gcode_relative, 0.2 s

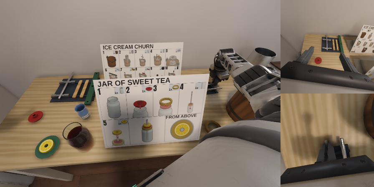R 343 -713 22, -8 -23 -97, -94 34 0, 7. L 578 291 331, 63 -46 -62, -59 -81 0, 85. Base. Head -29 49. Camera 108 -38 537, 57 -32 -76, -48 -88 0

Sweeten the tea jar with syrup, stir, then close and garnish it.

T1 G91 G1 X0.5 Y0.8 Z17.0 A0.0 B0.0 C0.0 S0.0
